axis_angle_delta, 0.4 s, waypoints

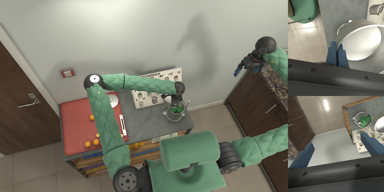R 473 -511 694, 0 0 -100, 0 100 0, 110. L 541 -164 328, -1 1 -100, 96 -29 -1, 2. Base. Camera -71 227 1611, 49 -14 -86, -23 -97 3

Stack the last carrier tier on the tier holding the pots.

right position: 0.0 -0.1 0.0
left position: 0.6 -6.4 -0.5; rotation: -0.55 -0.84 -0.02 0.4; gripper: 0.0
base: 0.0 0.0 0.0
